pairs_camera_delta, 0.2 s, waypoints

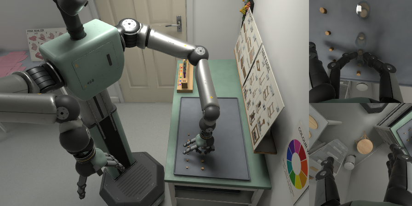R -180 252 763, 12 70 70, 71 -55 43, 126, tips 0 -75 145, 23 74 147, 0 74 147, -23 74 147. L 261 261 1227, 6 70 71, 99 6 -15, 11, tips 0 15 144, 23 -99 132, 0 -14 146, -23 -98 133. Base. Camera 1114, -12 -70 -70

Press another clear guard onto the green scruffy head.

R: position x=+0 y=+0 z=+0 rotation rx=+0.0 ry=+0.0 rz=+0.0 | L: position x=-1 y=+0 z=-1 rotation rx=+0.0 ry=-0.3 rz=+0.4 grip=-11 thumb thumb_x=+0 thumb_y=-23 thumb_z=-12 index index_x=+0 index_y=+6 index_z=+5 middle middle_x=+0 middle_y=+33 middle_z=-20 ring ring_x=+0 ring_y=+6 ring_z=+5 | base forward=+0 left=+0 turn_left=+0.0
